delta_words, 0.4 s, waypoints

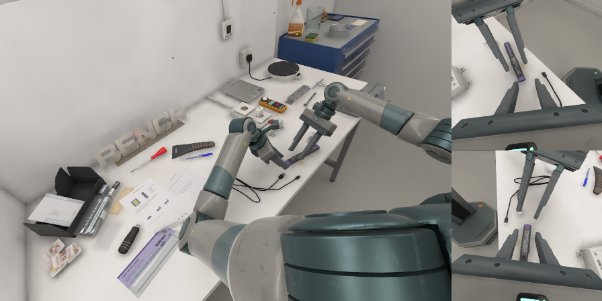R 227 657 616, -50 82 -29, -50 0 87, 46. L 162 658 574, 58 80 13, 23 0 -97, 44. Camera 1568, -7 71 70, 100 9 0

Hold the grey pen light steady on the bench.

R left 9 down 30 near 5 tipaway 0 L left 25 down 2 near 17 tipaway 1 cw 8 tipright 2
